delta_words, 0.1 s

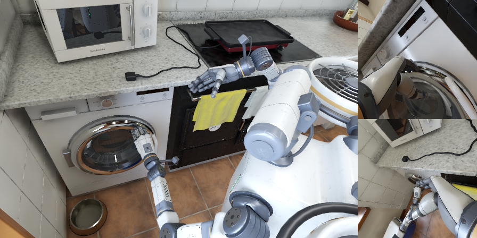R 132 450 600, -60 49 -63, -54 33 77, 96, tips 15 -12 123, 21 106 124, 4 106 125, -13 107 122, -28 104 102. L -87 802 660, -37 54 76, 24 84 -48, 67, tips 15 -3 124, 20 -82 126, 4 -88 125, -12 -91 122, -28 -93 108. Camera 1357, 8 71 70, 99 -11 0

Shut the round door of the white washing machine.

R left 1 down 1 away 1 tipaway 0 L left 4 down 4 away 8 tipnear 2 tipright 1 open 17t500500500i503475497m500491501r500500500l500500500
